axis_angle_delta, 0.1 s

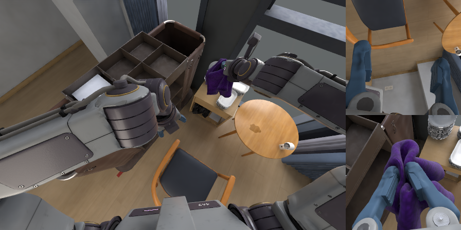R 551 -253 1292, 78 -7 -62, -9 -100 0, 6. L 318 -10 1287, -7 -21 -97, 45 -88 16, 72. Base. Camera 215 -5 1651, 36 -3 -93, -9 -100 0

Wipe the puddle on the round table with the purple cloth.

right position: 0.0 0.0 0.0; rotation: 0.11 -0.34 0.93 0.2; gripper: 0.5
left position: 0.0 0.0 0.0
base: -2.4 -5.1 2.7
